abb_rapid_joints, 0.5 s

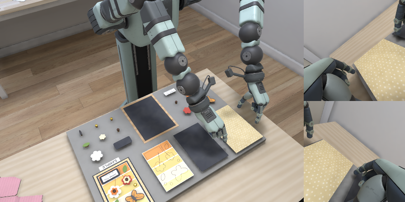R joints 131 -12 -1 89 -13 -1 21, 624 -81 857, 0 25 -97, 100 -1 0, 48, tips 13 -2 104, 13 81 106, 5 37 62, -9 34 55. L joints 119 15 43 86 29 2 -10, 623 67 855, -1 -25 -97, -100 0 1, 48, tips 13 2 104, 13 -80 106, 5 -36 62, -9 -34 56. Torso joints 629. Base. Camera 937 -477 1516, -61 32 -73, 51 86 -5
T_ROB_R: MoveAbsJ [130.7,-11.5,-0.9,89.0,-12.5,-1.4,21.3], vmax, fine, tool0;
T_ROB_R: g_MoveTo 48.2;
T_ROB_R: Set_thumb [13.0,-2.0,104.2];
T_ROB_R: Set_index [13.1,81.1,105.6];
T_ROB_R: Set_middle [5.1,36.5,62.3];
T_ROB_R: Set_ring [-8.5,33.9,55.4];
T_ROB_L: MoveAbsJ [119.2,15.2,42.8,86.4,29.1,1.8,-9.6], vmax, fine, tool0;
T_ROB_L: g_MoveTo 48.2;
T_ROB_L: Set_thumb [12.9,2.4,104.3];
T_ROB_L: Set_index [13.0,-80.4,105.6];
T_ROB_L: Set_middle [5.1,-36.5,62.3];
T_ROB_L: Set_ring [-8.7,-33.7,55.7];
Set_torso [629.0];
Set_base [0.0,0.0,0.0];

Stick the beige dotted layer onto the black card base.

T_ROB_R: MoveAbsJ [130.0,-11.9,-0.7,87.9,-12.2,-1.5,21.7], vmax, fine, tool0;
T_ROB_R: g_MoveTo 48.0;
T_ROB_R: Set_thumb [13.0,-1.9,103.9];
T_ROB_R: Set_index [13.1,81.3,105.6];
T_ROB_R: Set_middle [4.8,36.6,62.9];
T_ROB_R: Set_ring [-8.5,33.2,55.4];
T_ROB_L: MoveAbsJ [118.6,15.3,42.6,86.1,28.5,2.1,-9.9], vmax, fine, tool0;
T_ROB_L: g_MoveTo 48.3;
T_ROB_L: Set_thumb [12.9,1.8,104.1];
T_ROB_L: Set_index [13.1,-80.6,105.6];
T_ROB_L: Set_middle [4.9,-36.5,62.8];
T_ROB_L: Set_ring [-8.7,-33.5,56.0];
